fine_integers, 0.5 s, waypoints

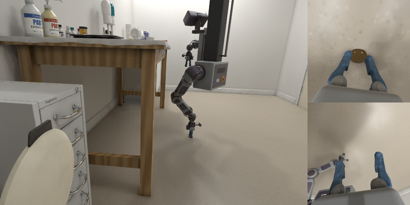R 380 -278 613, 0 0 -100, 0 -100 0, 72. L 108 43 15, 0 0 -100, -66 75 0, 32. Base. Camera -626 1457 765, 62 -74 -28, -76 -65 3
38004,-27829,61253,-31412,-10,-1,7200,10799,4333,1523,11018,-29389,27,3202,0,0,0

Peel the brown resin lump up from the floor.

37977,-27826,61232,-31413,-7,5,7200,10792,4423,4013,11041,-29398,5,4717,5,4,0
